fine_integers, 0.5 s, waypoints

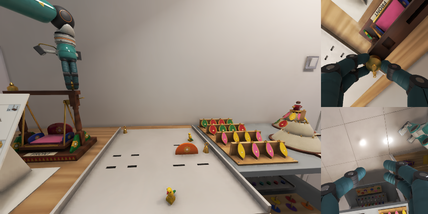R 363 -407 328, 1 1 -100, -65 76 0, 29, tips 0 -24 145, 12 23 146, -12 23 147. L 225 628 286, 0 0 -100, 7 100 0, 16, tips 0 18 145, 12 -16 146, -12 -15 145. Base. Head 46 11. Camera 173 67 287, 68 70 -20, 72 -70 0
36258,-40700,32777,-10791,29337,113,2936,0,-2366,14530,1152,2269,14634,-1151,2291,14673,22526,62805,28591,-1177,-31380,39,1584,0,1770,14521,1151,-1576,14600,-1152,-1472,14531,0,0,0,7985,2002

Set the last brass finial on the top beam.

36251,-40687,32742,-10792,29339,112,2979,0,-2386,14564,1151,2302,14643,-1152,2325,14682,22644,62697,28584,-18475,-25372,4,141,0,272,13920,1151,-180,14101,-1151,-374,14132,7,-1,-1,7956,2002
